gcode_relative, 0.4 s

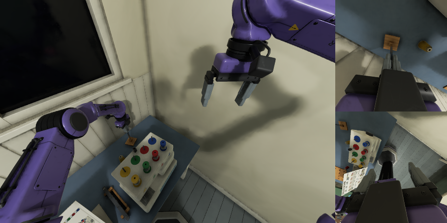R 389 -169 1321, 0 0 -100, 0 -100 0, 94. L 635 279 876, 0 -1 -100, -96 28 0, 7. Base. Camera 133 -2 1520, 73 -2 -68, -3 -100 0

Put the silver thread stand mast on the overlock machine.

T2 G91 G1 X-11.6 Y-5.8 Z51.6 A0.0 B0.0 C-1.1 S0.3
